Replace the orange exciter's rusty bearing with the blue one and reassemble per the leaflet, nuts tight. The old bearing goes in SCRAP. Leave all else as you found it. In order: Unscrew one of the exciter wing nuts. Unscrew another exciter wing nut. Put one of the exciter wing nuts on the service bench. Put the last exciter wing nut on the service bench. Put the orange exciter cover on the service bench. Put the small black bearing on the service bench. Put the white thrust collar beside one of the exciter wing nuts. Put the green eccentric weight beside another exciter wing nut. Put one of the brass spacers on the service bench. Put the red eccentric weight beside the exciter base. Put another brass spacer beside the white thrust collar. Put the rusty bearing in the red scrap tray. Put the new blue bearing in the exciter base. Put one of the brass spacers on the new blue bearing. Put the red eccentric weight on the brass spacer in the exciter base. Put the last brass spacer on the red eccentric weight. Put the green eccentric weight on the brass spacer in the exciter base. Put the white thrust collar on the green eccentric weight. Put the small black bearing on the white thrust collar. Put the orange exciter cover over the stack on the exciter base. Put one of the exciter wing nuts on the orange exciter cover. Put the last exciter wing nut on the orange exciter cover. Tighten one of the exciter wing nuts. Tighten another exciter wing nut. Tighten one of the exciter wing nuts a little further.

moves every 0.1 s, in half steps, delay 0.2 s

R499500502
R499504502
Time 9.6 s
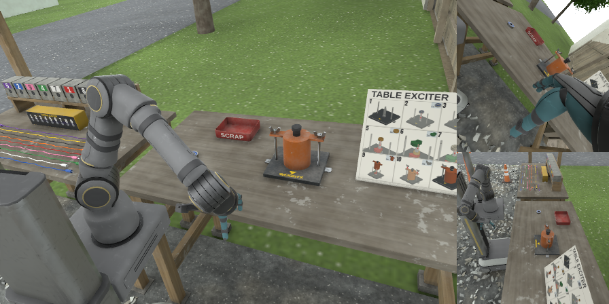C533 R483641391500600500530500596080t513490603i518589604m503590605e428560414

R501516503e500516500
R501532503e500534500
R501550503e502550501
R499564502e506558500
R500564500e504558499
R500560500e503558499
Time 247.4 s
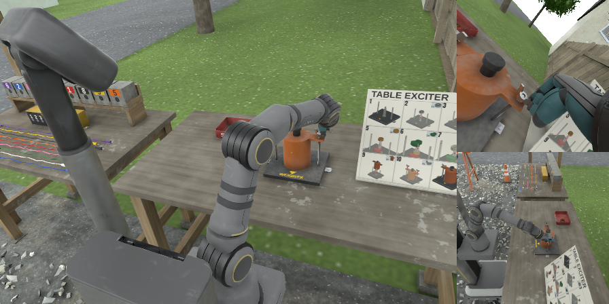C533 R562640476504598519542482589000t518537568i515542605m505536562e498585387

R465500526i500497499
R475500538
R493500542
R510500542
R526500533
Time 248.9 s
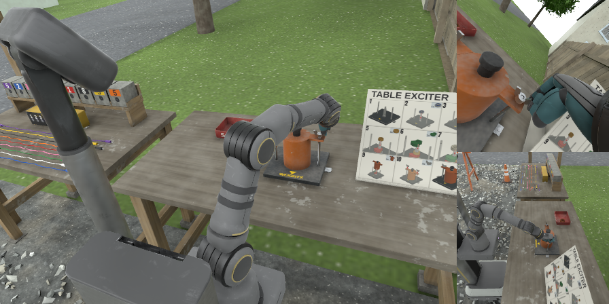C533 R564640478504598519542481589000t518537568i514545606m505536562e500586389

R460500517
R465500532i500496499
R480500542i500496499
R496502545i500496499
R515500542
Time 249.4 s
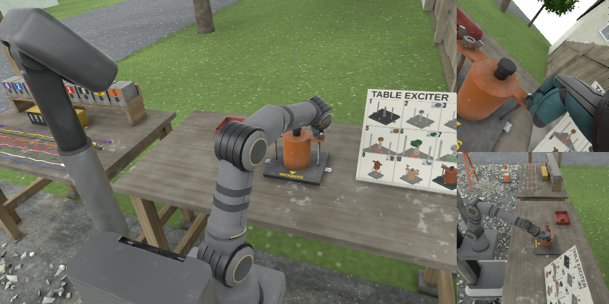C533 R557640477504598519543481589000t518537568i514542605m505536562e496584386

R530502530
R541500517
R543500499
R540500483i499502501
R531500469i499503501
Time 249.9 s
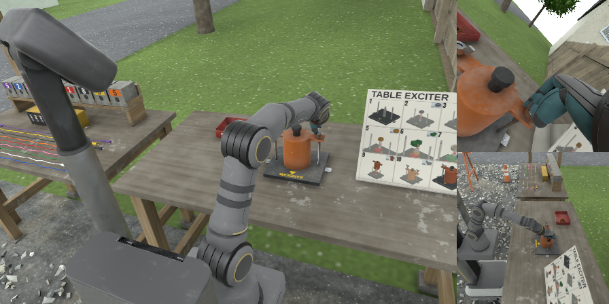C533 R559640484503598518542482589000t518537568i515537603m505536563e499587392

R517500459i499503501
R501500458
R485500460i500501500
R470500472
R462500486
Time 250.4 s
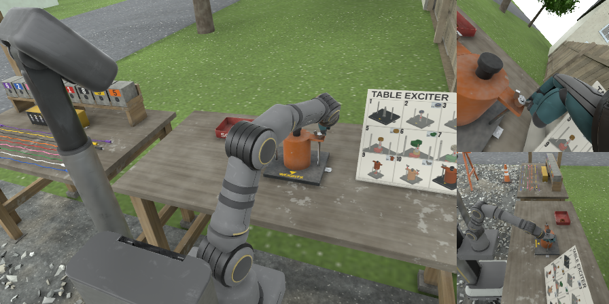C533 R564640479504598519542481589000t518537568i514542605m505536563e501587390

R464500500i500498499
R475500504
R486500503
Ri500501500
Ri500501500
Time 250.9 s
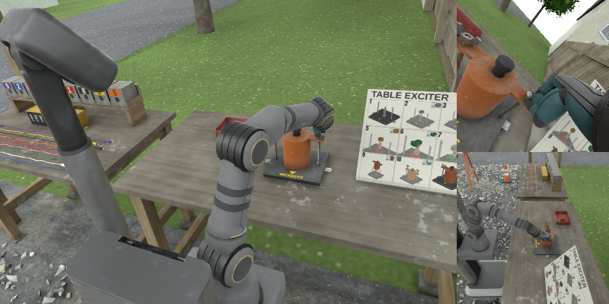C533 R558640476504598519543481589000t518537568i515539604m505536562e496584386

hold
hold
R490500511i499503501
R483500524i499504501
R485500535i499503501
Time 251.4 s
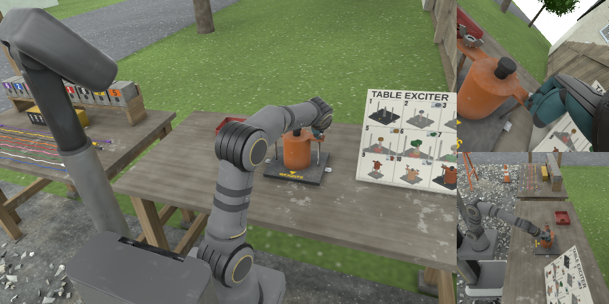C533 R557640476504598519542481589000t518537568i515538604m505536563e496584386

R496500541i499503501
R513500539
R529502532i499504501
R540502519i499505501
R544500503
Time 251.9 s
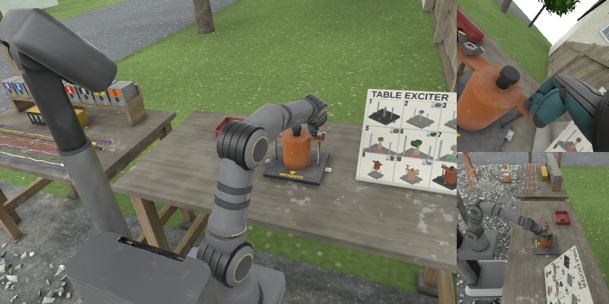C533 R556640482504598519542482589000t518537568i515538604m505536563e497585389

R542500485
R534500472
R521500461i499505501
R503500456
R487500459i499504501
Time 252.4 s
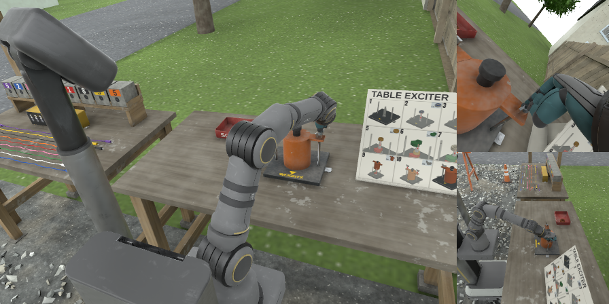C533 R563641483504598519542482589000t518537568i515540604m505536563e501588392

R472500466
R462500482
R458500498i500500499
R460500515
R465500532
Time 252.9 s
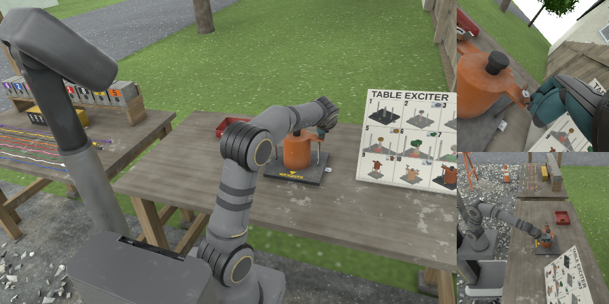C533 R560641476504598519543481588000t518537568i514544606m505536562e497584386

R481500540i500500499
R499500544i499502500
R517500540i499502500
R531502531
R539502514i499505501
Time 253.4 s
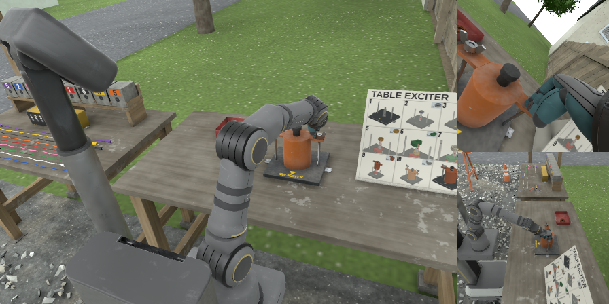C533 R556641481504598519542482589000t518537568i515538604m505536562e497585388

R543502499i499506501
R537500481i499506501
R528500470i499507501
R517500472i499505501
Ri499506501
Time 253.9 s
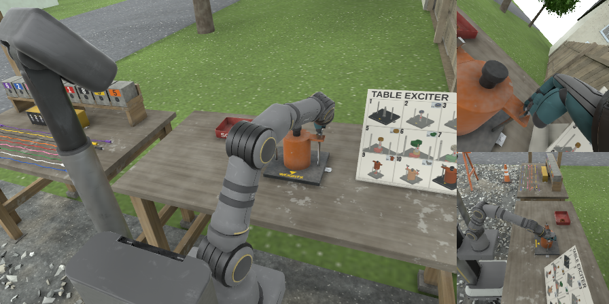C533 R562641484503598519542482589000t518537568i515539604m505536563e501588392

Ri499505500
Ri499504500
Ri499503500
Ri499503500
R501492498i499503500
R501478498i499502500
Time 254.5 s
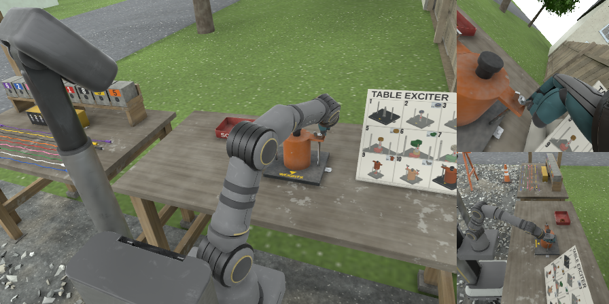C533 R564641480504598519542482589000t518537568i514543605m505536563e502587390

R501466498
R500462500
R500466500i500502500
Ri500502500
Ri500499500
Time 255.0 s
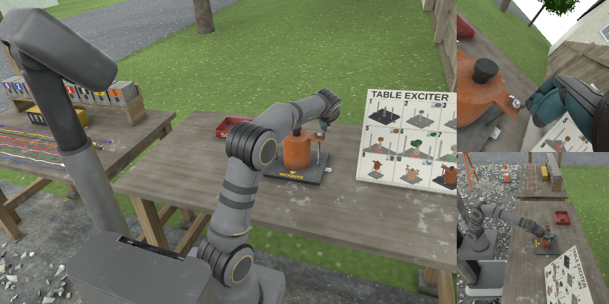C533 R564636480504598519542482589000t518537568i514543605m505536562e501587390

Ri500499500
Ri500499500
hold
R497498501500502500500
R481492506500508500500
R459484513500514500500
R427476520500526500500
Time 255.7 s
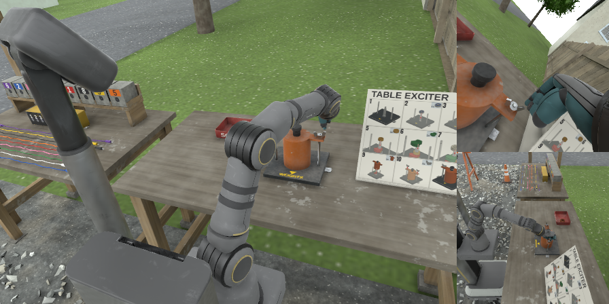C533 R564634480504598519543482588000t518537568i514540605m505536563e501587390

R402472528500534500500
R383474534500540500500
R374478537500542500500
R372488536500544500500
R376496536502544501500
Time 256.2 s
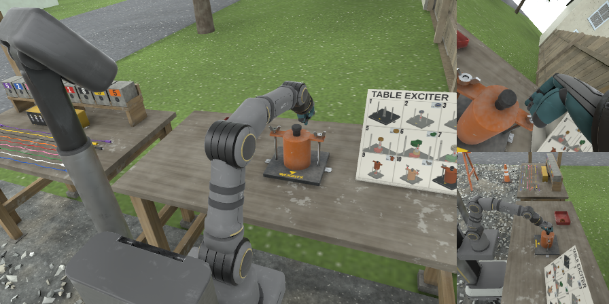C533 R544630486508598517562482577000t518537568i514540605m505536563e488583388

R395508532502540501500
R416520525502534501500
R447538517500524500500
R473550509
R490550503500506500500
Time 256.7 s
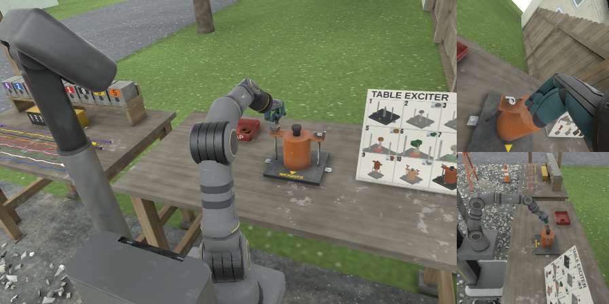C533 R524631492511598515579482559000t518537568i514540605m505536563e482583390

R497542501
R491526507
R486514516
R485506529
R491502537
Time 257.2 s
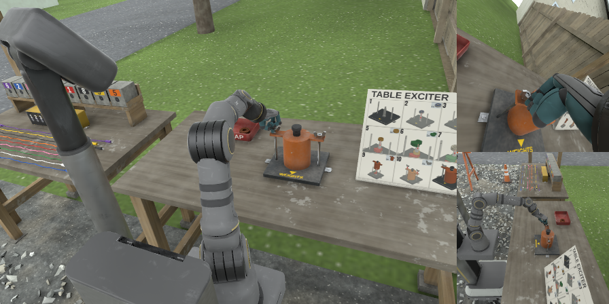C533 R521639493512598515581482556000t518537568i514540605m505536563e481584393

R505500540
R518500538
R532500529
R541500517
R543500499i499503501
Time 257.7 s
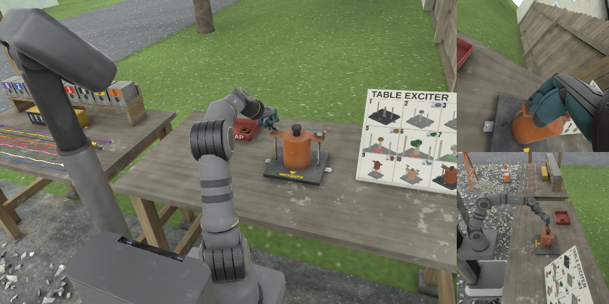C533 R521640500512598514581482556000t518537568i515538604m505536562e480587399

R542500483
R531500469i499504501
R519500460
R501500458
R485500460i499504501
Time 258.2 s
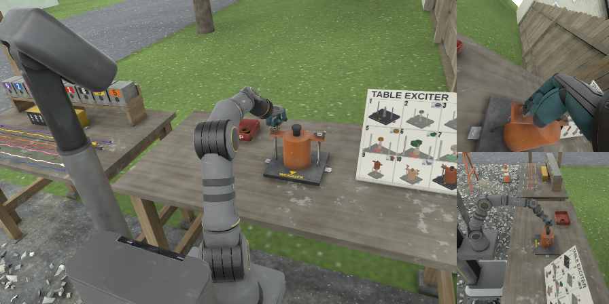C533 R528640499512598514581482556000t518537568i515539604m505536562e483588400

R470500470
R461500484
R459500502i500501500
R462500518
R471500532i500499500
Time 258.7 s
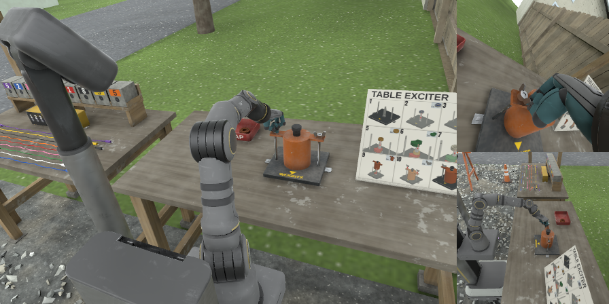C533 R524640492512598515581482556000t518537568i514543605m505536563e481584394

R482500543
R501500545
R517500540
R533500527i500501500
R542500513
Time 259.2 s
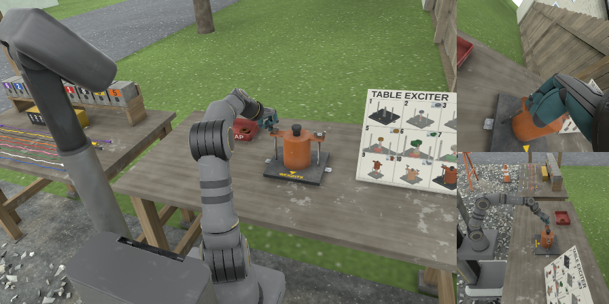C533 R520640499512598514581482556000t518537568i514540605m505536562e480586398

R544500495
R539500480i500502501
R529500468i499503501
R514500461i500502501
R498500459
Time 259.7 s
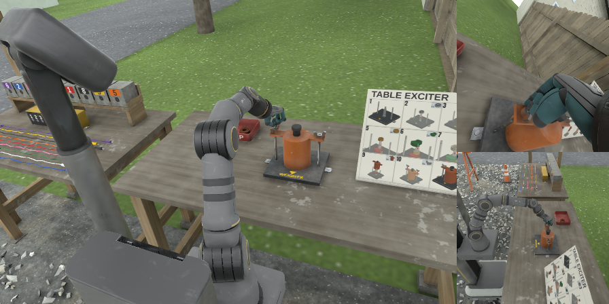C533 R527640500512598514581482556000t518537568i515539604m505536562e482588401

R482500462i500501500
R467500473
R460500487
R459500506i499500500
R465500519
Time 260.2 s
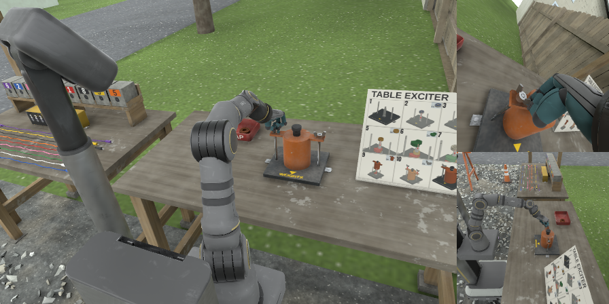C533 R525640492512598515581482556000t518537568i514542605m505536563e481584394

R477500521i500499500
R485500518
Ri500498499
hold
hold
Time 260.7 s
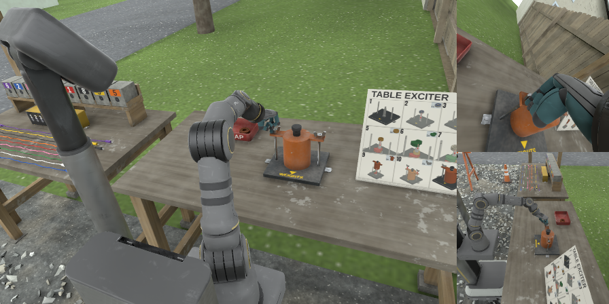C533 R520640495512598514581482555000t518537568i514541605m505536563e480585395

Ri500499500
hold
R499500508
R499500521i500501500
R503500533
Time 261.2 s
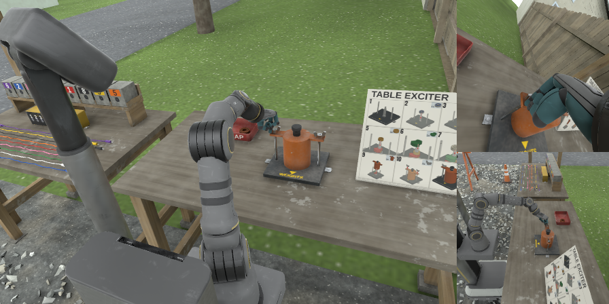C533 R520640495512598515581482556000t518537568i515539604m505536562e480585395

R514500537
R527502531i499504501
R540500519i499505502
R544500503
R542500485i499503501
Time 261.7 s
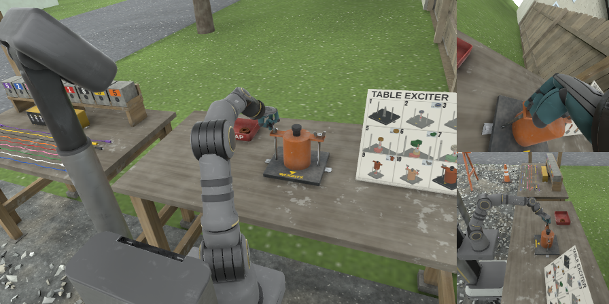C533 R522640501512598514581482556000t518537568i515537604m505536563e481588400

R534500472i499504501
R521500461
R505500457
R490500458i499504501
R474500467i499504501
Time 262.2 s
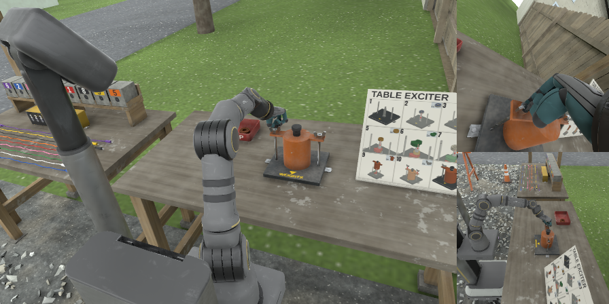C533 R528640497512598515581482556000t518537568i515540604m505536563e483587399

R462500482
R458500498
R460500515
R468500529i500499500
R480500542
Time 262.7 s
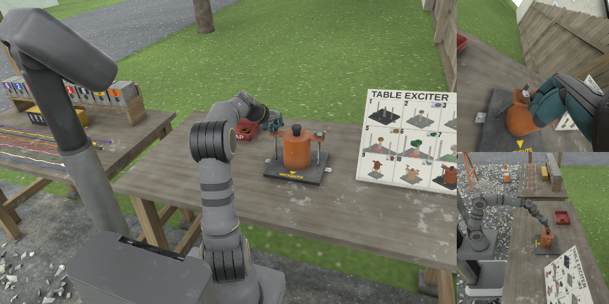C533 R523641492512598514581482556000t518537568i514544606m505536563e481584394

R496502545i499500500
R515502542i500499500
R531500531
R541500517
R545500499
